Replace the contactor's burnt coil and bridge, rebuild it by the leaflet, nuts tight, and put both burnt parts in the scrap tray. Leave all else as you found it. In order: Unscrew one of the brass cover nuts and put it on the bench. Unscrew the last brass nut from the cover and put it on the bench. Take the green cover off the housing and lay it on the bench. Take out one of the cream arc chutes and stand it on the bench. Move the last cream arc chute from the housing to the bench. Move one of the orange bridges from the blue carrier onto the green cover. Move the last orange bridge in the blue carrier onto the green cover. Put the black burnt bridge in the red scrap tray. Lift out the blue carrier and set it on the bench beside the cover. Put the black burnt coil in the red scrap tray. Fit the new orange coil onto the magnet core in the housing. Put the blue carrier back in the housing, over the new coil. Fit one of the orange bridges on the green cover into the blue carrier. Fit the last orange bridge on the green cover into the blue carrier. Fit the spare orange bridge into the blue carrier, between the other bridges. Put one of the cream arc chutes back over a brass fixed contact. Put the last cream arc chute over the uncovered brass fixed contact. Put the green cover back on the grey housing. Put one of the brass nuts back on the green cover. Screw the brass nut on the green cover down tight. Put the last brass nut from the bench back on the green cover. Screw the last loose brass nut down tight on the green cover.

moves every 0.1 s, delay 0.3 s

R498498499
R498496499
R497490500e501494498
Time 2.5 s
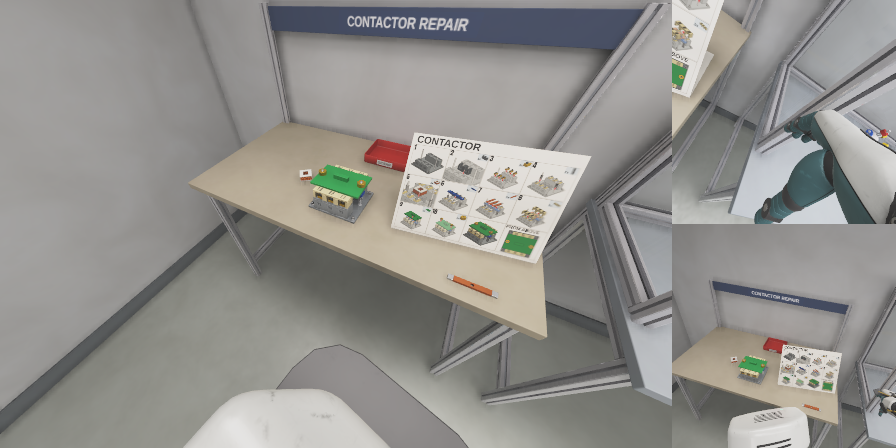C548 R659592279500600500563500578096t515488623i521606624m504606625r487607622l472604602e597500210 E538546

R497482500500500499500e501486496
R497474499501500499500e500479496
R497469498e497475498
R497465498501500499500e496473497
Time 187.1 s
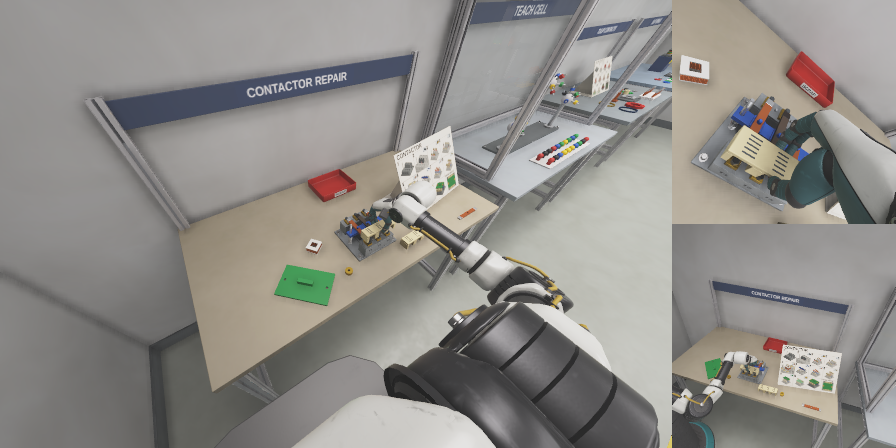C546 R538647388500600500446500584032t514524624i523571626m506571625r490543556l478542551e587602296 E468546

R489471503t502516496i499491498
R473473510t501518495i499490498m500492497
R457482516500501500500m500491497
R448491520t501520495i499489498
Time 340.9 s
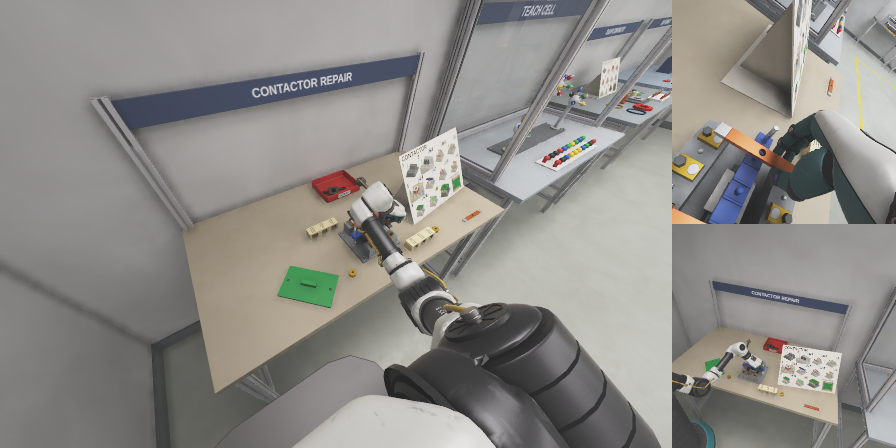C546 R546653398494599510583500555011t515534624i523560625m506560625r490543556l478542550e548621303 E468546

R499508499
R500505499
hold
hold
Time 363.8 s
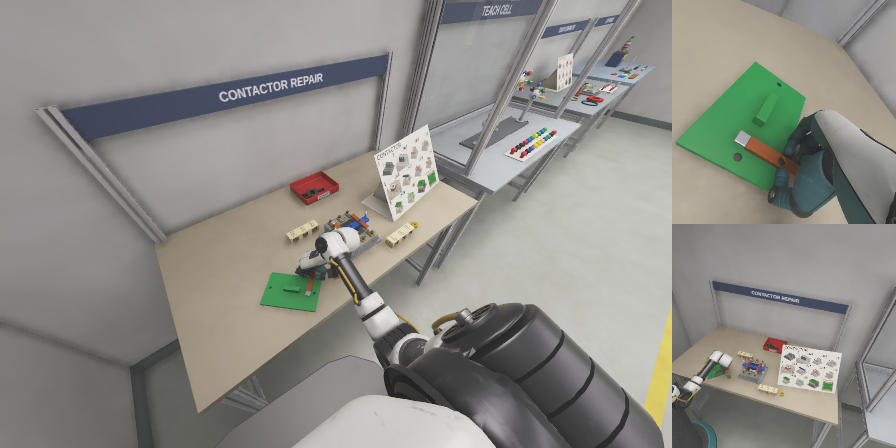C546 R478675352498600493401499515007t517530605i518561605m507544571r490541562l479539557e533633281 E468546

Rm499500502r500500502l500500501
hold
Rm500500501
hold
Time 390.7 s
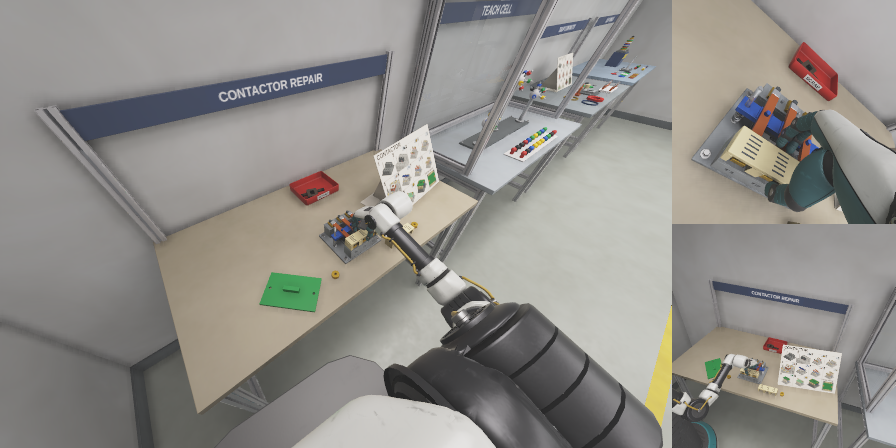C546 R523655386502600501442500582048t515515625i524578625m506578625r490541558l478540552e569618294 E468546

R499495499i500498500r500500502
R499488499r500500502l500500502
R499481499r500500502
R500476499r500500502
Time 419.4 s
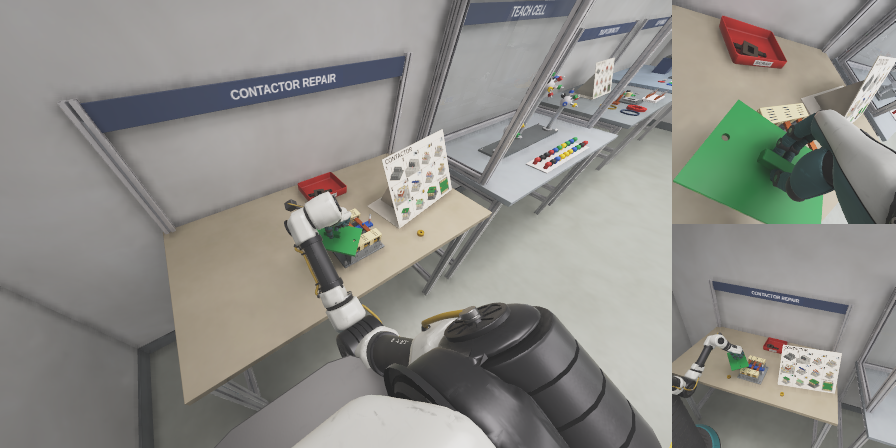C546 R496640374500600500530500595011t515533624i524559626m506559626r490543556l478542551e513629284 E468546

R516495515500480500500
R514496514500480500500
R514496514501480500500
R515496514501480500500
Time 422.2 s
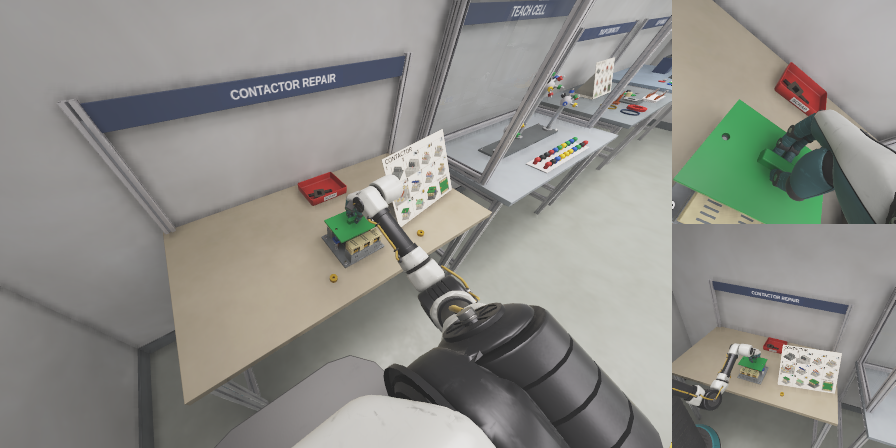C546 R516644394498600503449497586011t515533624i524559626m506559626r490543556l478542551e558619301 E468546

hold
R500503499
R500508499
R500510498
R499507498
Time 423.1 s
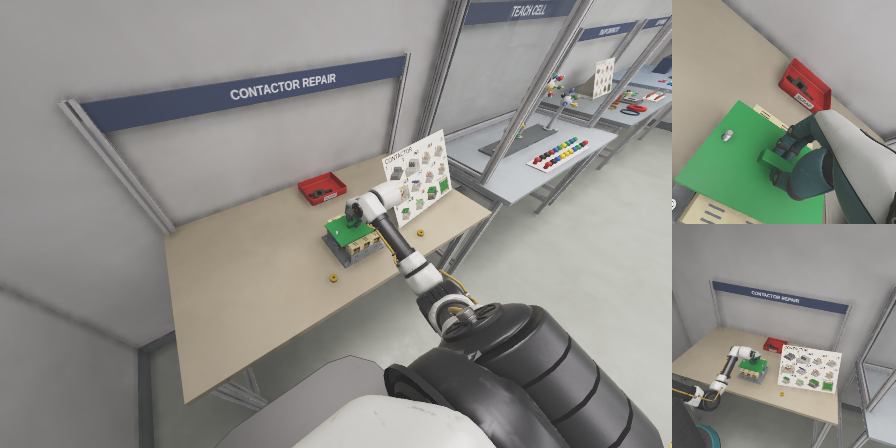C546 R515649394498600503449497586011t515533624i524559626m506559626r490543556l478542551e557620300 E468546

hold
R500498498t501509498i499496499m500496498
Rt500499500i500499500m500499500
R499498499t500498500i500502500m500502500
R499498499t500496500i500504500m500504500
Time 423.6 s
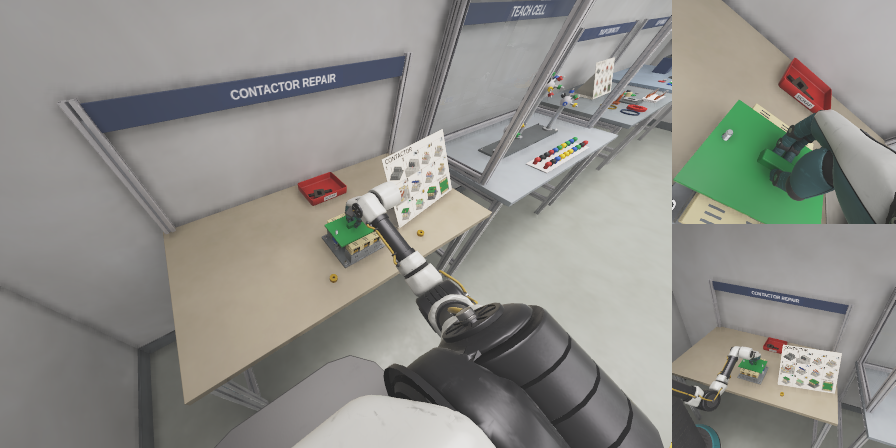C546 R516649394498600503449497586011t515533625i524559626m506559626r490543556l478542551e557620300 E468546

Rt500495499i500508499m500507499r500499502l500499501
Ri500506500m500505500r500498506l501497503
Rt500498500i500503500r500499504l501498505
Rr500499503
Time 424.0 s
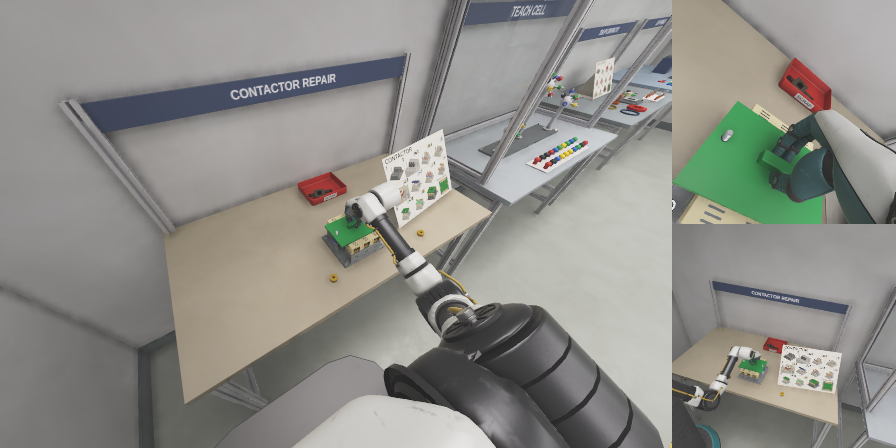C546 R515649394498600503449497586018t515529625i524562626m506562626r490543556l478542551e557620300 E468546

Rr500499505l500500502
Rt500501500l500500502
R500494499r500500504
R500488499l501500502
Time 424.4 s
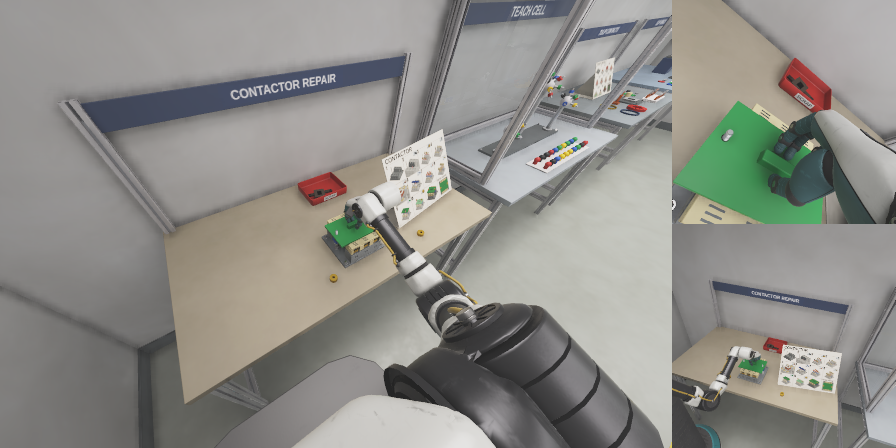C546 R515649394498600503449497586025t515526624i524567626m506566626r490541561l478539556e557620300 E468546

R499481499l501500502
R499477499
R499479499l500500501
R499487499l500500501
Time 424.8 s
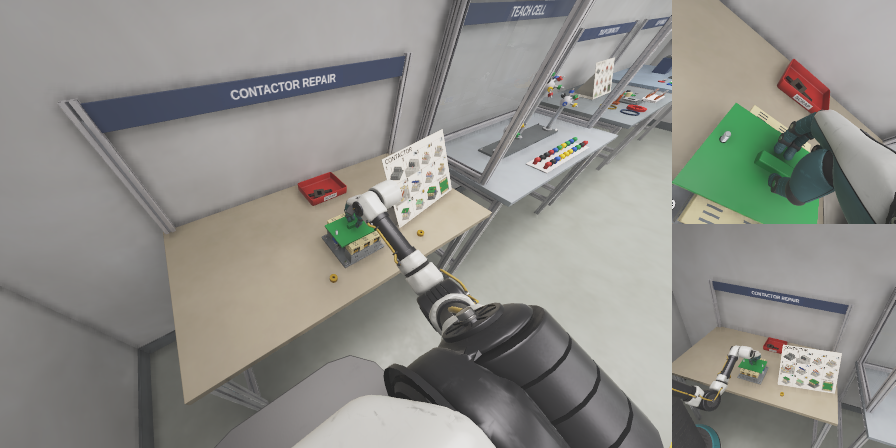C546 R516647394498600503449496586024t515527624i524567626m506566626r490540566l479539558e558620300 E468546

hold
hold
R509498500500503500500t500495500i500505500m500506500
R519498502500505500500t500493500i500507500m500507500
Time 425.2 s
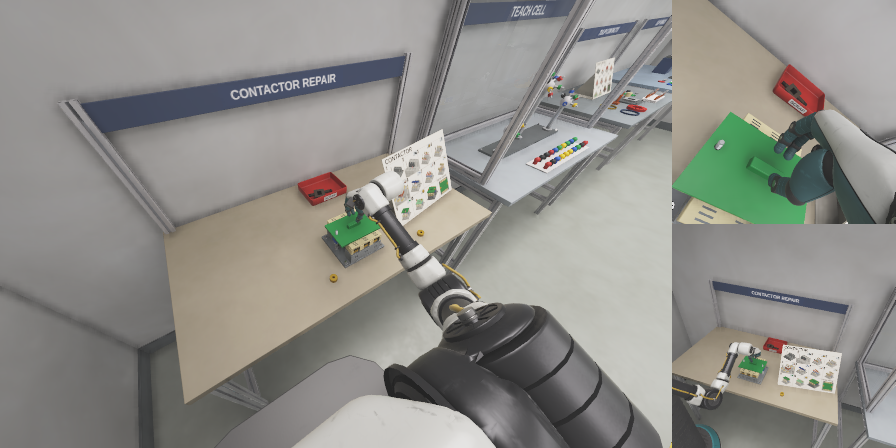C546 R515641394498600503449496586024t515527624i524567626m506566626r490540566l478539559e559618302 E468546

R533498504500509500500
R543498505499511500500
R552498506499513499500
R555497507499514499500
R555497508500515500500
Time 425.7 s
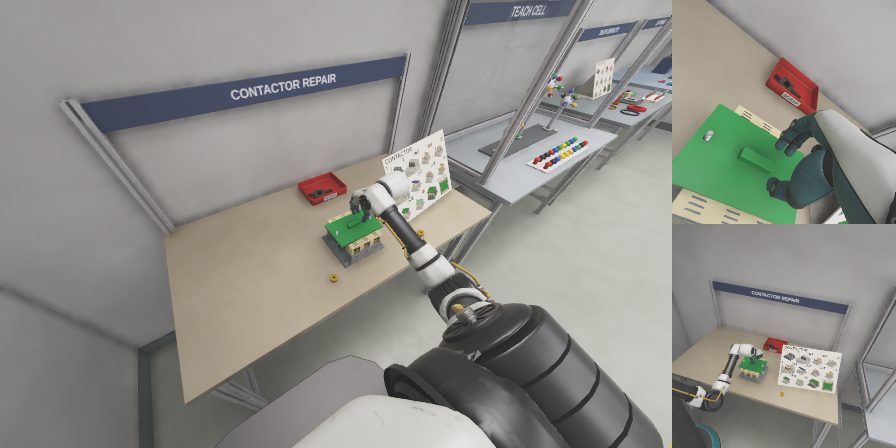C546 R523641395498600503455497589037t515521624i524573626m506573626r490540566l478539559e565616302 E468546

R555497508500515500500
R556497508499515500500
R557497508499515500500
R557497508499515499500
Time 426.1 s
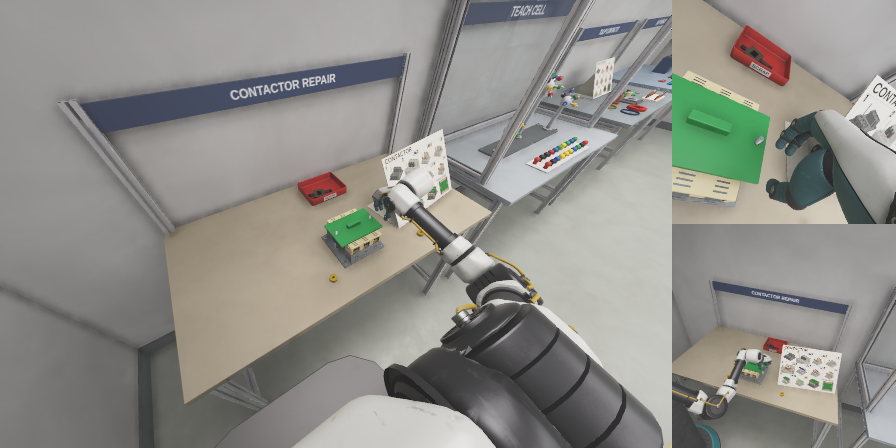C546 R544640398499600502473498596038t515520624i524574626m506573626r490540566l478539559e582604300 E468546

R556498508500515499500
R550502507500515499500
R542508505499514500500
R531520503499510500500
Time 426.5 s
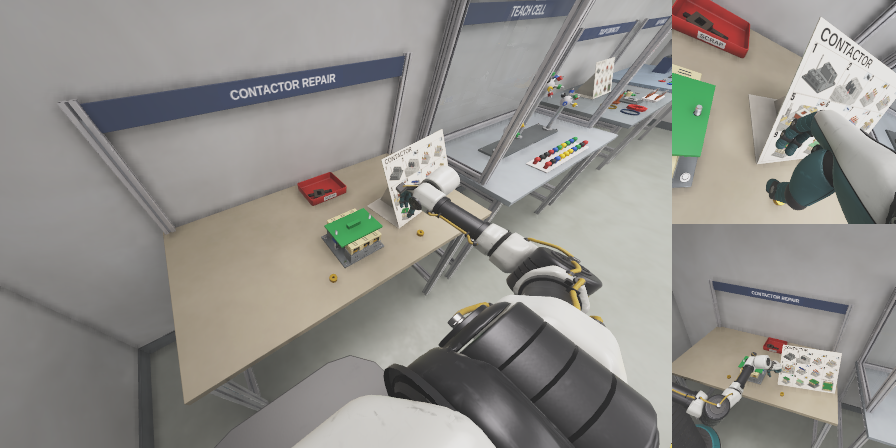C546 R567640401499600501493499600038t515520624i524574626m506573626r490540566l478539559e594590299 E468546

R519532502
R508540500
R501541499
R498535499
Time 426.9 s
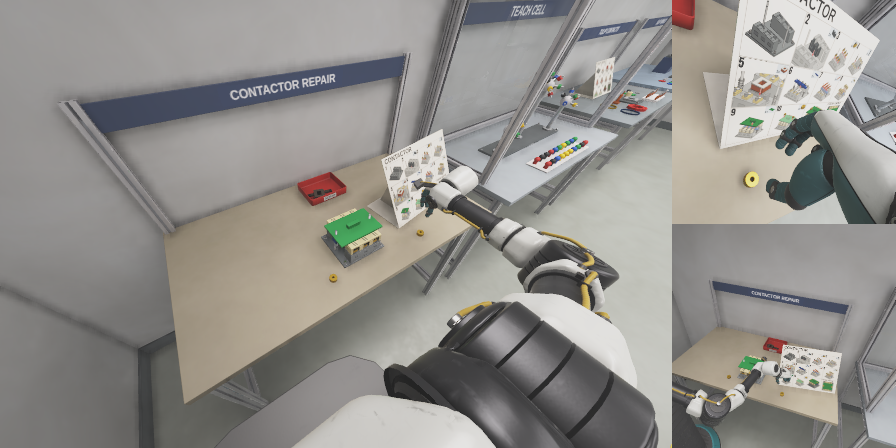C546 R585644404499600500511500599038t515520624i524574626m506573626r490540566l478539559e595588300 E468546

R498526499
R499514499
hold
hold
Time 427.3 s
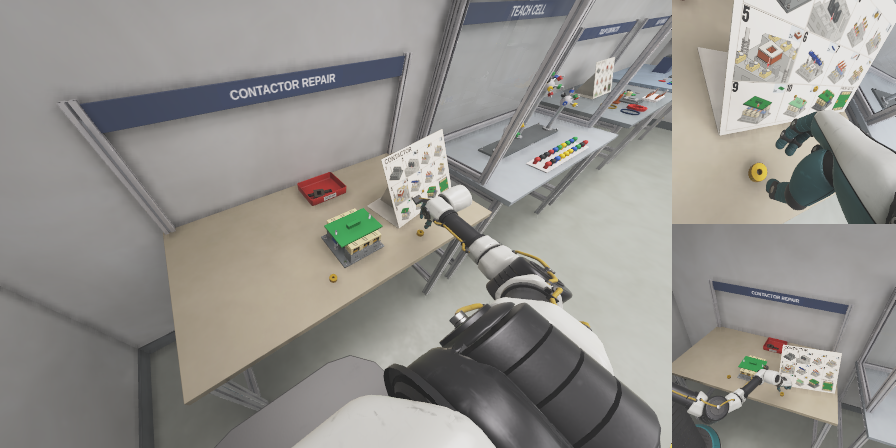C546 R587660404499600499512501599038t515520624i524574626m506573626r490540566l478539559e586600299 E468546

hold
hold
hold
R499497499
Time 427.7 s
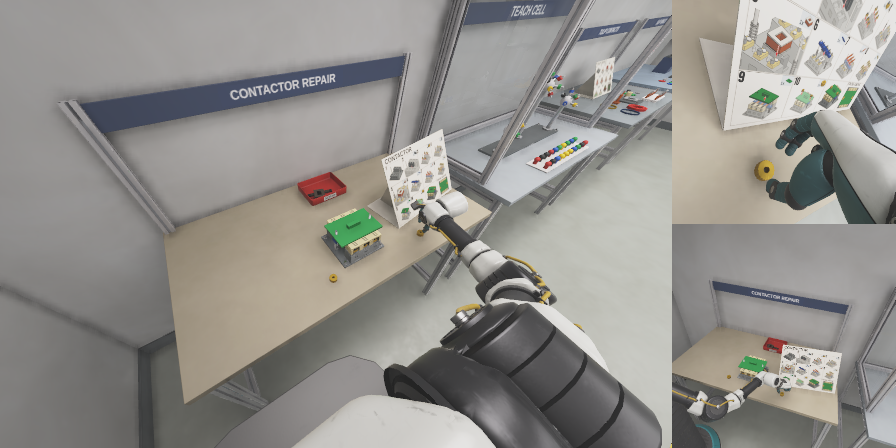C546 R587664404500600500512500599038t515520624i524574626m506573626r490540566l478539559e583603300 E468546

hold
R500497499
hold
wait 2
R499507499
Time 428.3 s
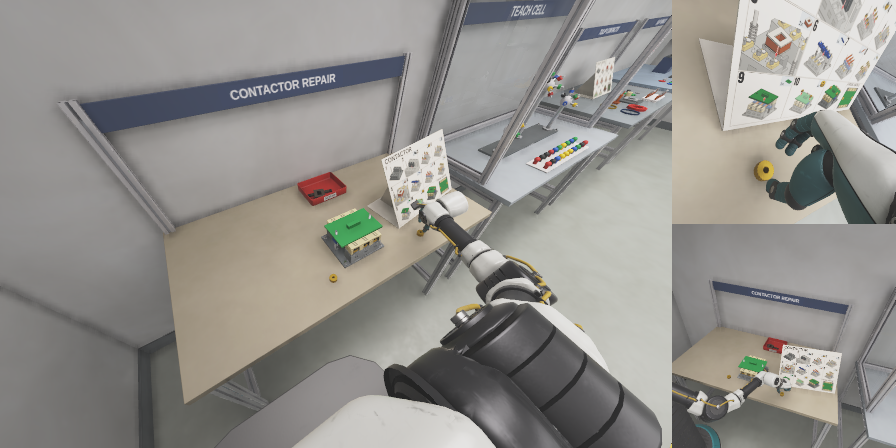C546 R587664404500600500512500599038t515520624i524574626m506573626r490540566l478539559e584603300 E468546

R499516498
R498521498
R499519498
R499514499
R499510498
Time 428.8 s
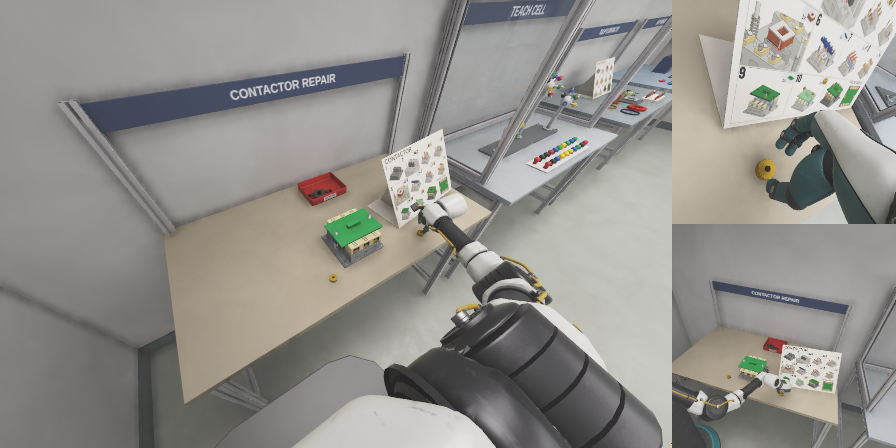C546 R587667404500600500512500599038t515520624i524574626m506573626r490540566l478539559e581604300 E468546

R499504499
hold
hold
R499498498
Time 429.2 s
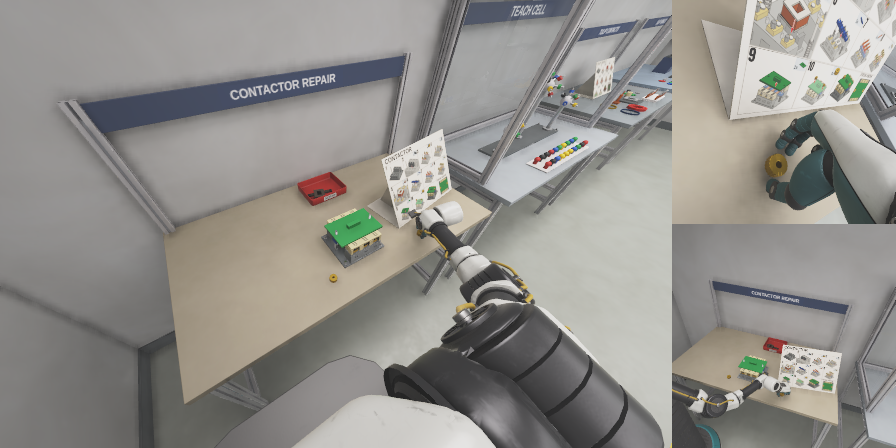C546 R587674404500600500512500599038t515520624i524574626m506573626r490540566l478539559e577608301 E468546

hold
Rt500513500i500487500m500487500
hold
Rt501503499i499498499m500498499
Rt501507498i499499499m500499498r500500499l501500499
Rt502515496i499495498m500495497r500500497l501500497
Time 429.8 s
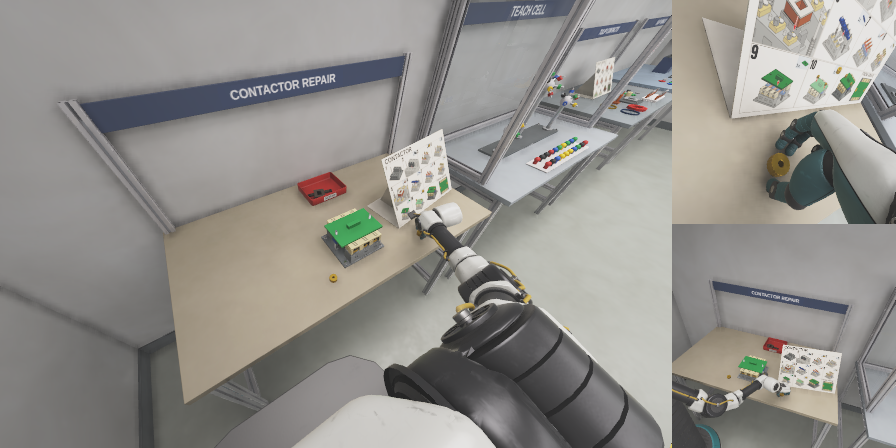C546 R587675404500600500512500599033t515523625i524571626m506571626r490540566l478539559e577608301 E468546

Rt501518495i499491498m500492497
Rt501516495i499491497m500492497r500500497l501500497
Rt501517495i498489497m500490497r500500497l501501498
Rt502516495l501501498
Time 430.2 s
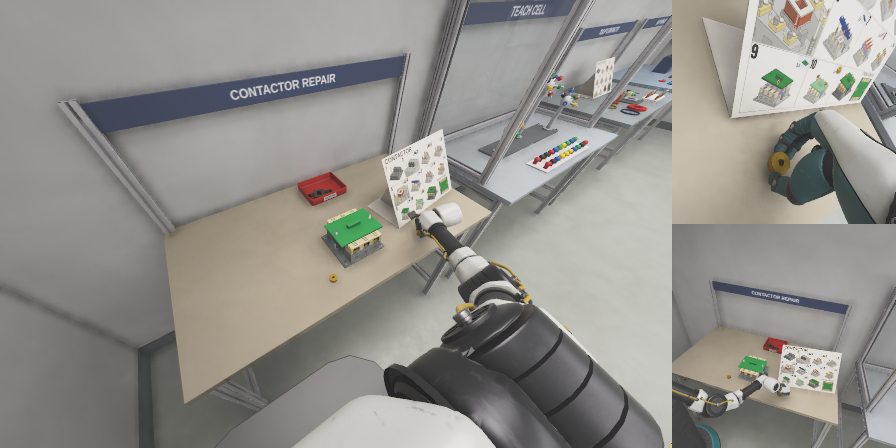C546 R587675404500600500512500599022t515529624i524566625m506566625r490540565l479539558e577608301 E468546

Rr500500497l500500498
R499495499t502517495i499491498l500500498
R499490499m500491497r500501497l500500498
R500485499
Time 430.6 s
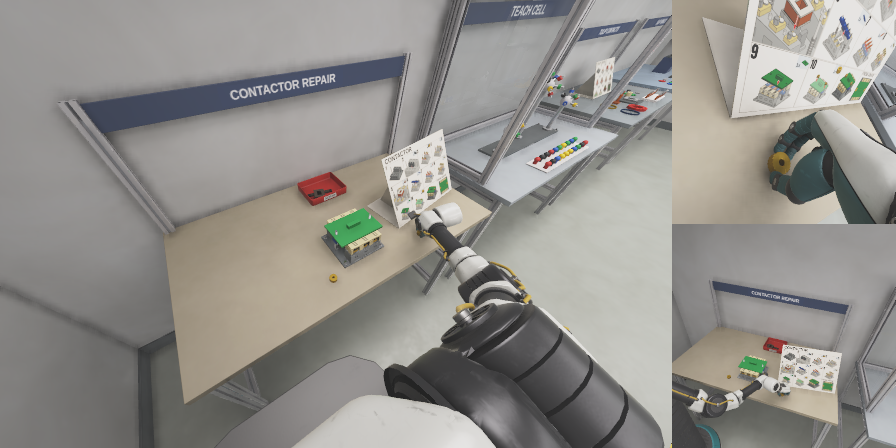C546 R587675404500600500512500599020t514530624i524565625m506565625r490540561l479540555e577608301 E468546

R499482499r500501498l500501498
R499484498
R499490498
Ri498491497r500501499l500501499
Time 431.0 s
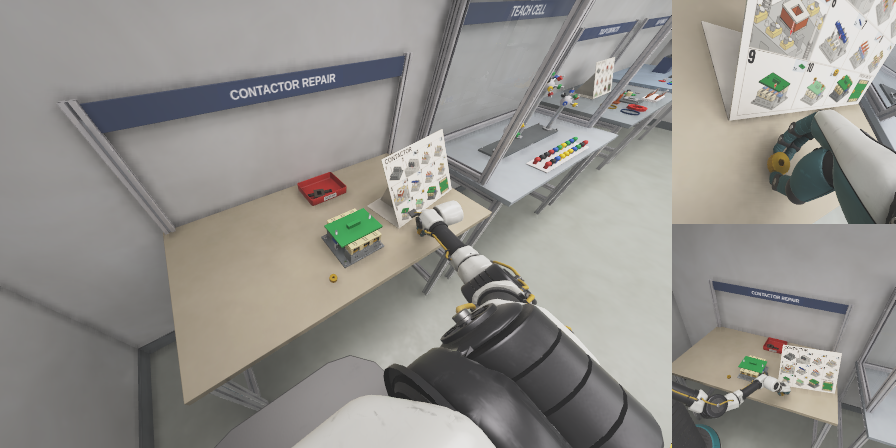C546 R587672404500600500512500599020t514530624i524565626m507565625r490541558l479540553e578607301 E468546

hold
hold
Rr499502499
R499496499
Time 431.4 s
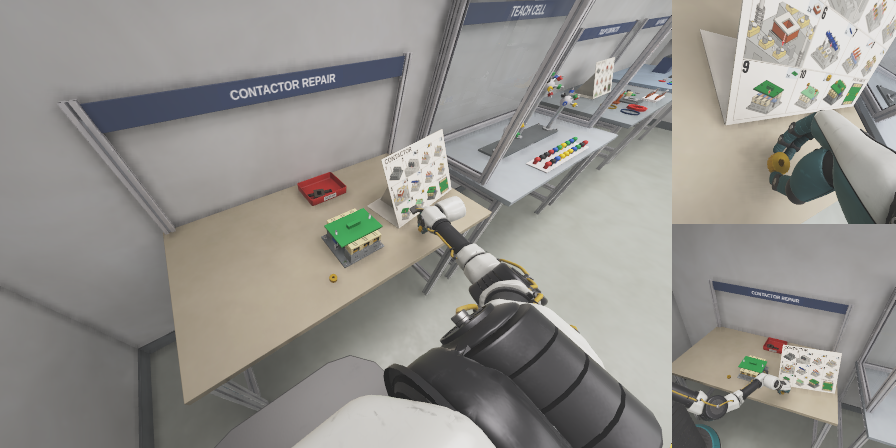C546 R587668404500600500512500599020t514530624i524565626m507565625r490541557l478541551e581605300 E468546

R499486499
R500473499
R500460498
R499453498
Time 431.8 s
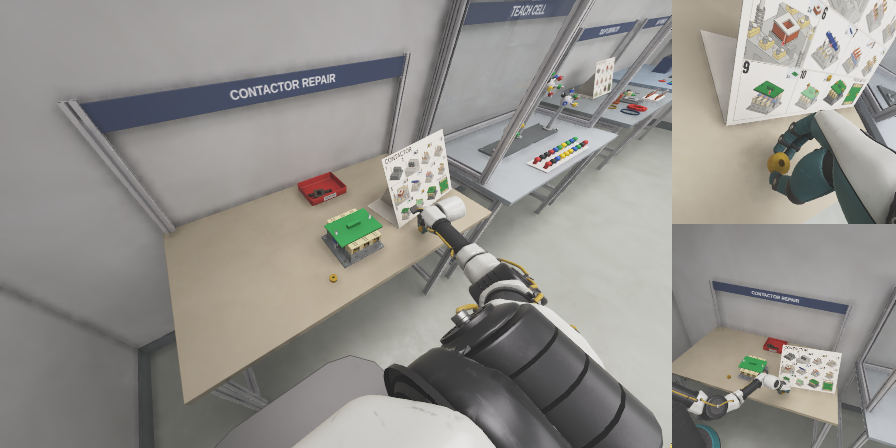C546 R587668404500600500512500599020t514530624i524565625m507565625r490543556l478542550e581605300 E468546

R496451498
R493454499500499500500
R489466498500496500500
R485477498500492500500
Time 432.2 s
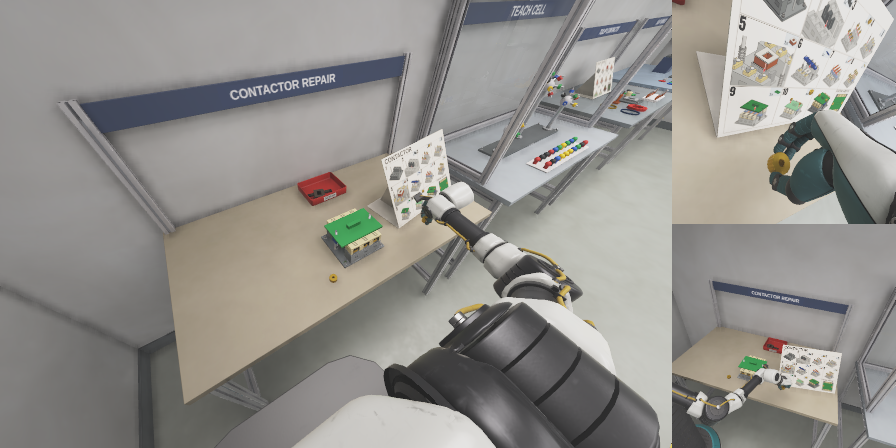C546 R587653404500600500512500599020t514530624i524565625m507565625r490543556l478542550e589597299 E468546

R483487498500486500500
R481491499500482500500
R479495499500480500500
R475496499500480501500
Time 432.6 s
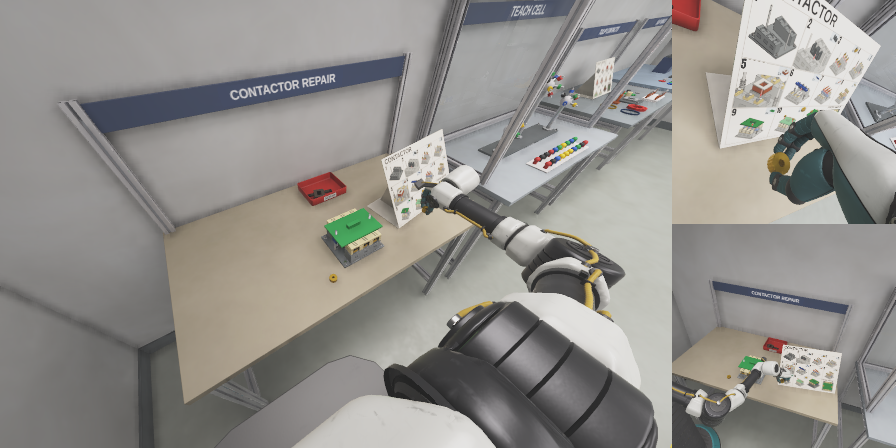C546 R582641404500600500505500600020t514530624i524565625m507565625r490543556l478542550e596585299 E468546

R474498498500480501500
R473498498500480500500
R473498498500479500500
R473498499500479500500t503518494m499491496
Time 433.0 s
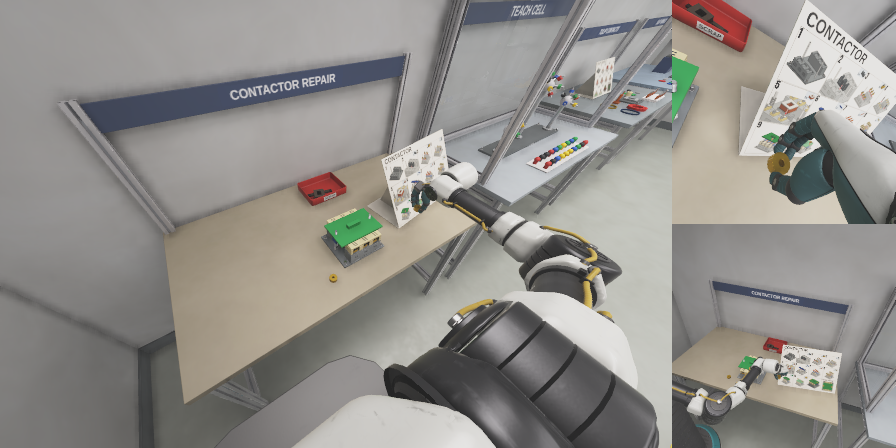C546 R574640404500600500478500597020t514530624i524565625m507565625r490543556l478542550e596584301 E468546

R473498499500480500500
R472498498500480500500
R473498498500480500500
R474498498500480500500
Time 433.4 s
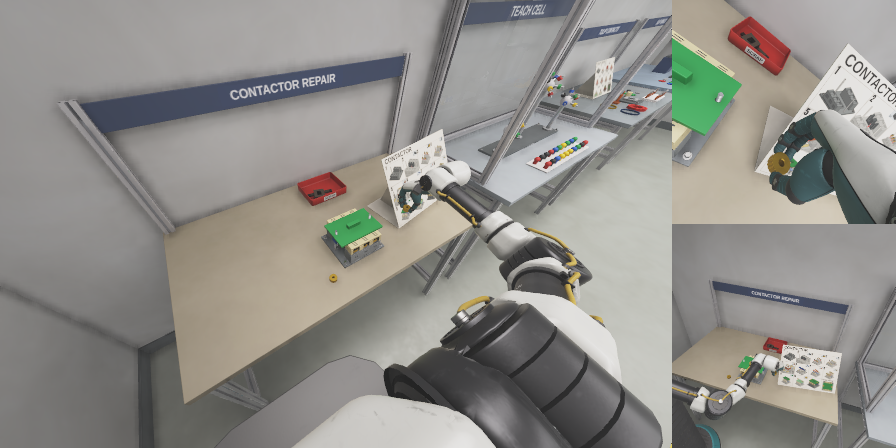C546 R564640404500600500451500587020t514530624i524565625m506565625r490543556l478542550e591589303 E468546

R473498498500480500500
R474498499500480500500
R473498499500480500500
R473498498500480500500
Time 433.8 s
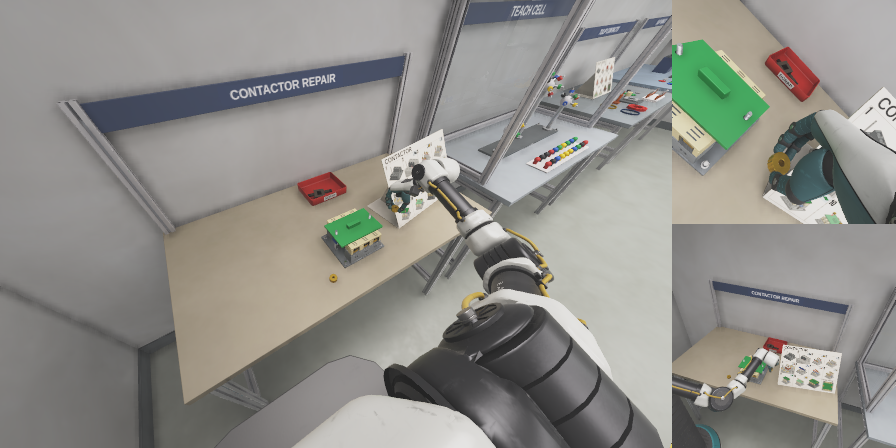C546 R553640404500600500429500570020t515530624i524565625m506564625r490543556l478542550e583595308 E468546

R473497498500480500500
R474497498500480500500
R476498498500480500500
R479499498500481500500
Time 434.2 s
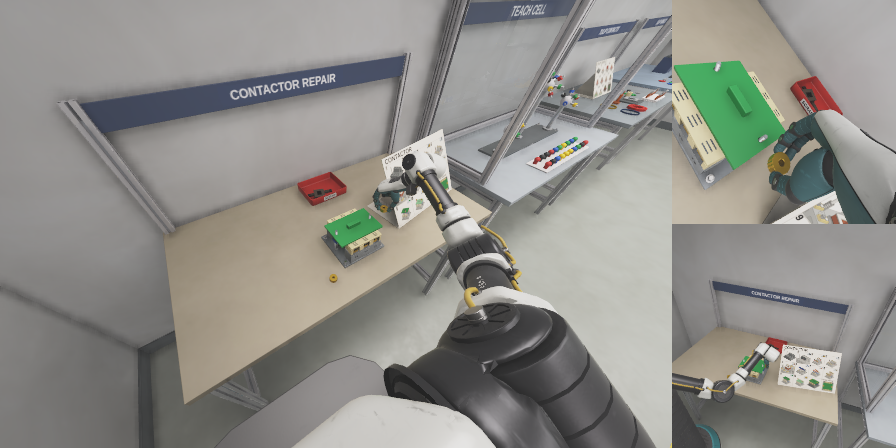C546 R543640404500600500412500548020t515530624i524565625m506564625r490543556l478542550e572598314 E468546

R484503498501487500500
R490507498
R496507498
R499502498500500500500
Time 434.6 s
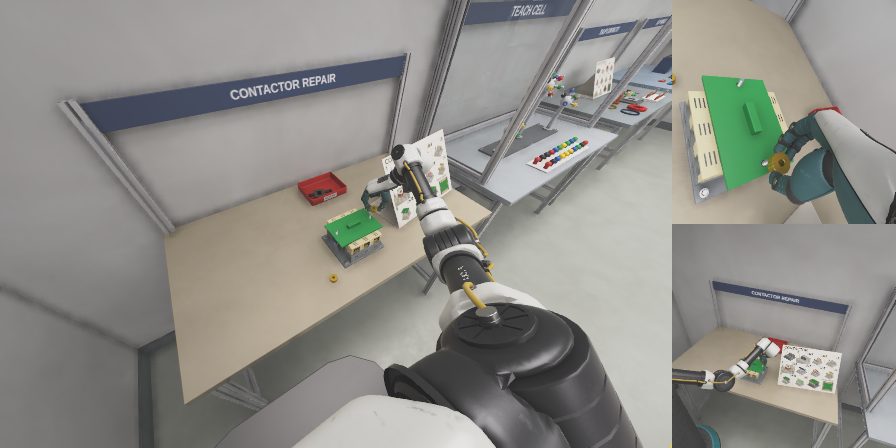C546 R534640404500600500403500522020t515530624i524565625m506564625r490543556l478542550e560598321 E468546

hold
hold
hold
R499497498
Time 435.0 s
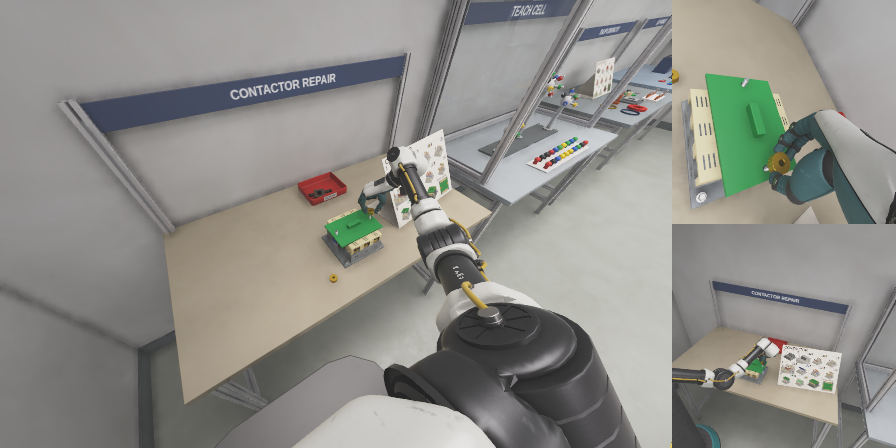C546 R532643404500600500402500520020t515530624i524565625m506564625r490543556l478542550e556598322 E468546

hold
R500499498
R500501498
R500503498
R499503498
R500504498t501517494m500492497
R499504498
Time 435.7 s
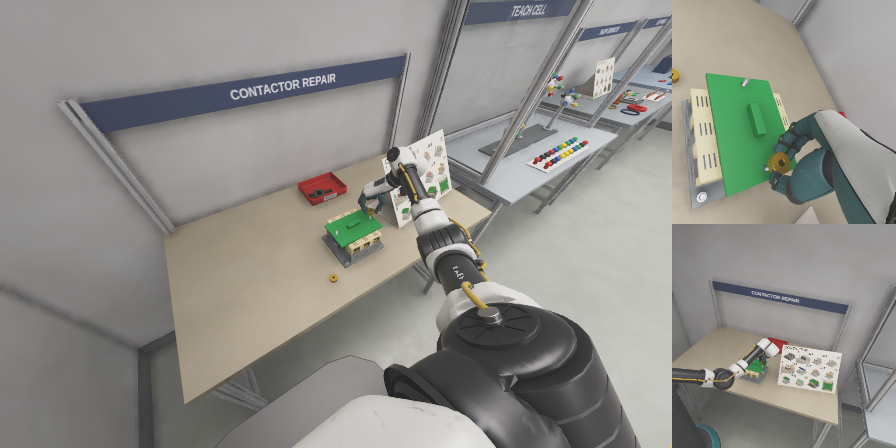C546 R532643404500600500402500520020t515530624i524565625m506564625r490543556l478542550e556598322 E468546

R500506498
R500506498
R500504498
hold
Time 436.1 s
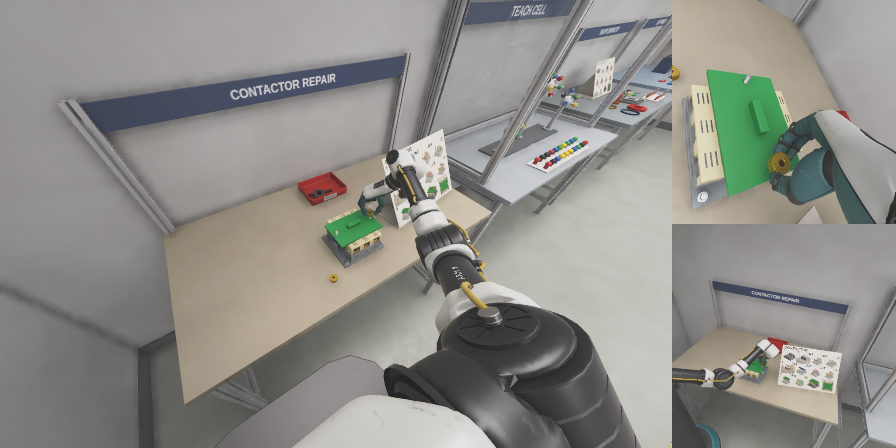C546 R532646404500600500402500520020t514530624i524565625m506565625r490543556l478542550e556599322 E468546

R499498498500500499500
hold
hold
hold
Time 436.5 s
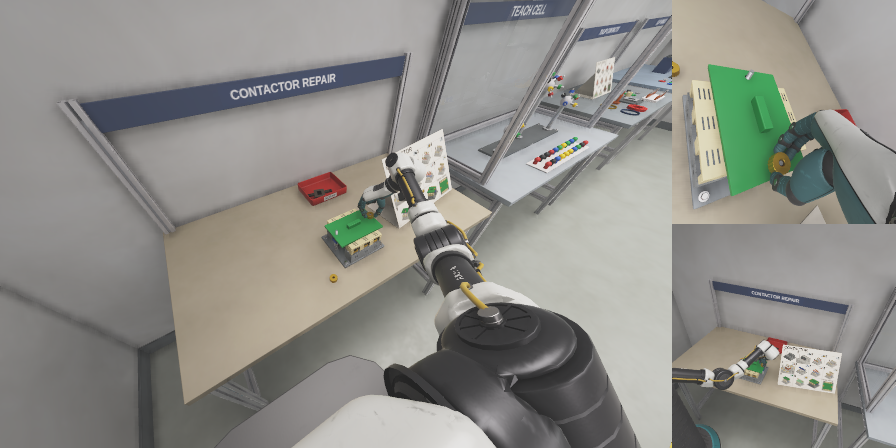C546 R532648404500600500402500520020t514530624i524564625m506565625r490543556l478542550e555599322 E468546

hold
R500497498500506500500
R500498498500513500500
R500498498500527500500t503517495i499492498m500493497
R500498498501539500500
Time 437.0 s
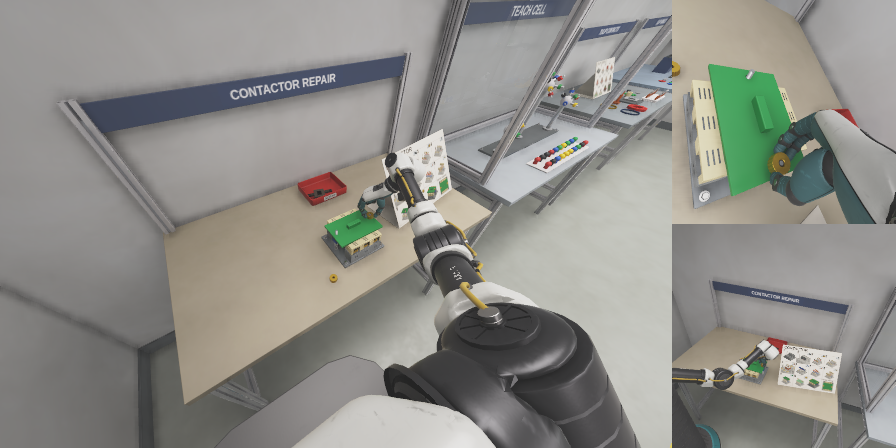C546 R532648403500600500402500521020t514529624i524564625m506564625r490543556l478542550e554599322 E468546

R500498497501545500500
R499498497500546500500
R499498498500547500500
R498498498500550500500t503515496
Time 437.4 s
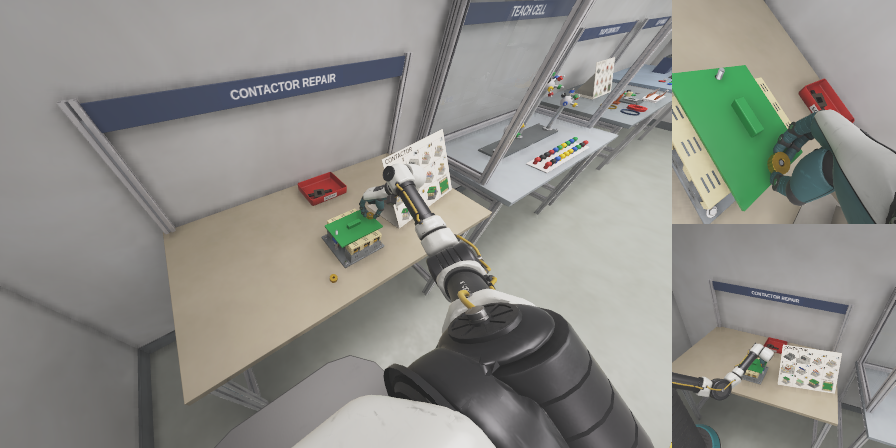C546 R532649403501600500419500558020t514530624i524565625m506565625r490543556l478542550e562605314 E468546

R499498498500552500500
R499498499500555500500
R499498499500557499500
R499498499500558499500
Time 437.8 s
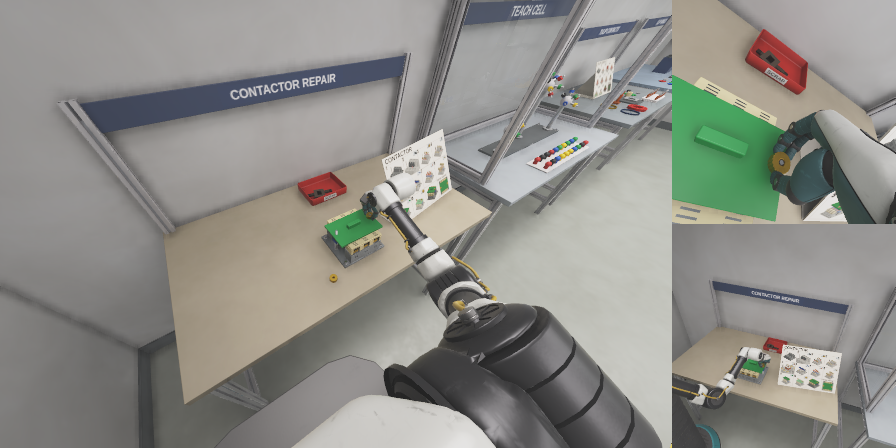C546 R532648403500600500471500596020t513530624i524565626m506565625r490543556l478542550e563614305 E468546

R499498499499559499500
R499498499499559499500
R499498499499558499500
R499498499499553499500
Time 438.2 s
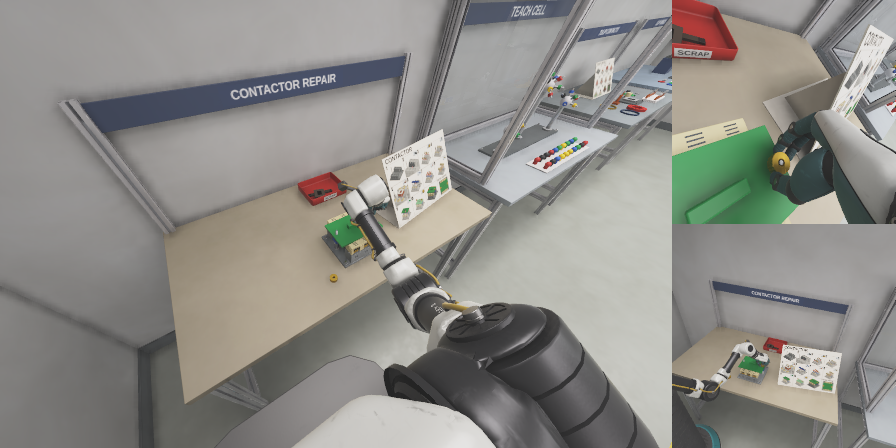C546 R532649404499600501547500588020t514530624i524565625m506565625r490543556l478542550e544620305 E468546

R499498499499545499500t504517495m500493498
R500498498499540500500
R500498498499528500500
hold
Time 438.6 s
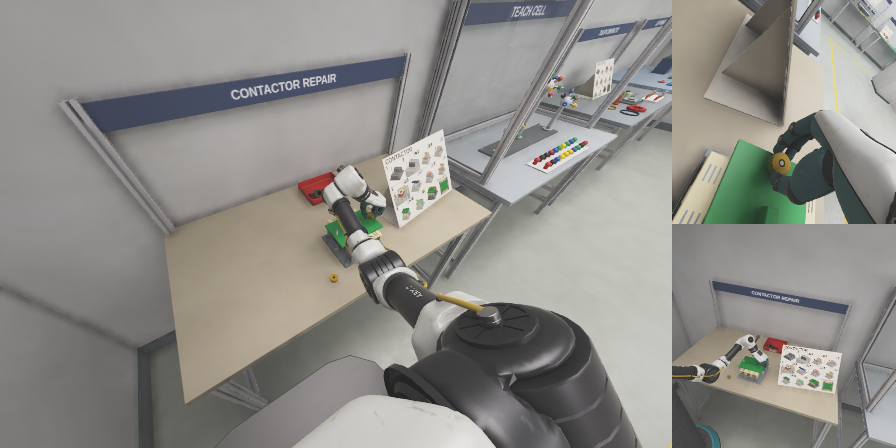C546 R532649404500600501595500532020t513529624i524564625m506565625r490543556l478542550e525612315 E468546

hold
Rt506517495
hold
Rt504511497i499495498m500495498
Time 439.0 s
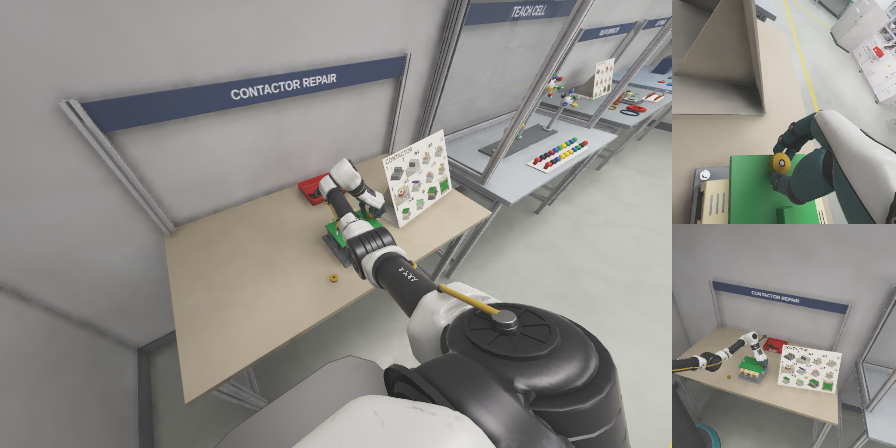C546 R532649404500600501600500501020t513530624i524564625m506565625r490543556l478542550e518601323 E468546

R499499498500499500500t500503500i500499500m500499500
R499500498500493500500t499499500i500501500m500502500
R499500498499479500500t499497500i500504500m500504500
R500499498499466500500t500497500i500504500m500504500
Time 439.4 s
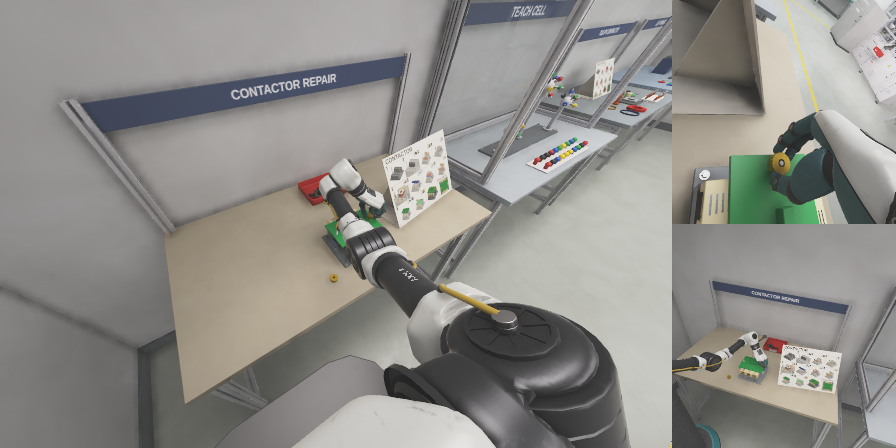C546 R532649404500600501600500501020t514529624i524564625m506564625r490543556l478542550e518601323 E468546

R500499497499458500500
R500498496500449500500m500501500r500498502l500499502
R499498497500443500500t501499500r500499504l500499503
R500497498500441500500t502499500i499500500r500498507l501498506
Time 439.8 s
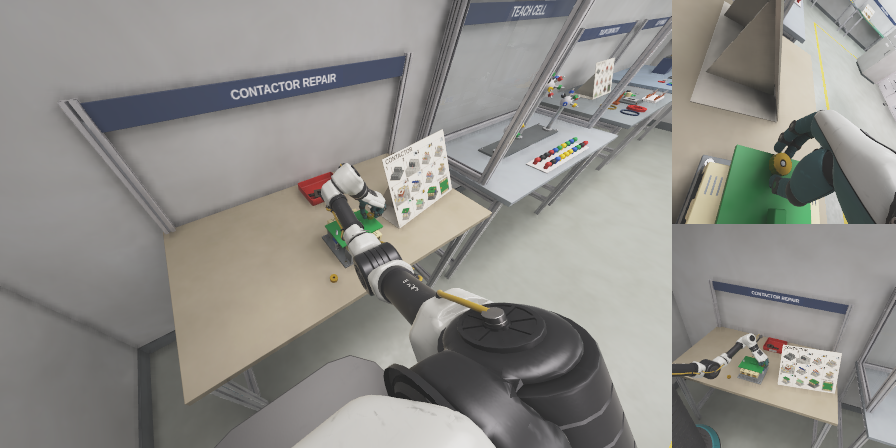C546 R532649404500600501595500533028t513526624i524568625m506569625r490543556l478542550e522608317 E468546

R500498499500441500500l501500504
R500498499500440500500r500500504l500500502
R500498498500441500500r500500502l500500502
R500497498500444501500r500500502
